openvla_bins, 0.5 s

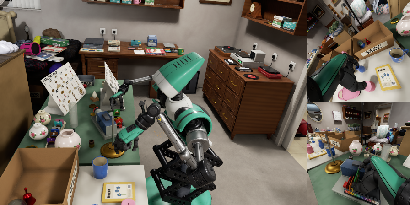R -252 47 1646, 13 97 -21, -82 -1 -57, 29, tips 15 16 124, 15 76 125, 7 45 63, -10 43 55, -22 42 51. L -118 201 1016, -9 88 47, 94 -8 33, 37, tips 15 -11 124, 15 -83 126, 6 -43 74, -10 -40 66, -21 -39 60. Base. Camera 1701, 8 -88 -46

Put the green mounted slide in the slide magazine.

127 145 138 125 127 130 37 128 128 128 128 128 128 128 128 128 128 128 128 128 128 128 128 128 128 128 128 128 99 128 128 128 128 128 128 128 128 128 128 128 128 128 128 128 128 128 128
